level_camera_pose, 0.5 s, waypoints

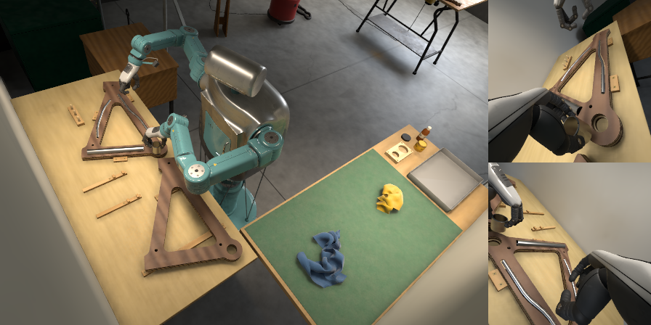R -351 1104 1180, 3 100 -2, -64 0 -77, 10, tips 18 29 106, 18 65 108, 7 43 74. L -203 1185 947, 1 100 0, 98 -1 -19, 33, tips 15 -21 124, 21 -69 125, 4 -69 125. Base. Camera 1275, 13 79 60, 99 -16 0
R412776545503600498436500423010t500500500i500500500m500500500 L449796487501600500598499481033t500500500i500500500m500500500 B500500500

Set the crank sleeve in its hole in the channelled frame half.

Rt500500501m500500499 L449801496500600500597500477018t501484497i499509498m500506498
